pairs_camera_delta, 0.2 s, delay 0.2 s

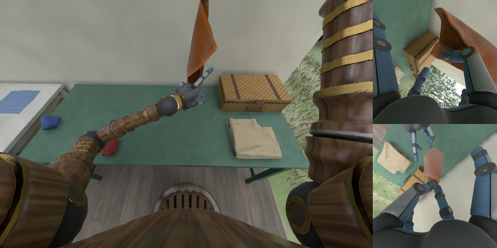R 68 -485 460, 0 55 84, 2 -83 55, 0, tips 0 -10 182, 116 0 177, 1 8 183, -115 0 177. L 60 -189 719, 48 -42 77, -73 -68 9, 51, tips 0 35 178, 142 0 161, 0 -35 178, -145 0 158. Base. Head 0 56. Camera 1552, 0 -55 -83

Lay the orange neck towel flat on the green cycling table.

R: position x=+0 y=+0 z=+0 thumb thumb_x=+0 thumb_y=+22 thumb_z=-13 index index_x=+0 index_y=+0 index_z=+0 middle middle_x=-1 middle_y=-30 middle_z=-17 ring ring_x=+0 ring_y=+0 ring_z=+0 | L: position x=+17 y=-23 z=+22 rotation rx=-0.3 ry=-1.2 rz=-4.1 grip=-2 thumb thumb_x=+0 thumb_y=+0 thumb_z=+1 index index_x=+4 index_y=+0 index_z=-3 middle middle_x=+0 middle_y=+1 middle_z=+1 ring ring_x=-2 ring_y=+0 ring_z=-1 | base forward=+0 left=+0 turn_left=+0.0
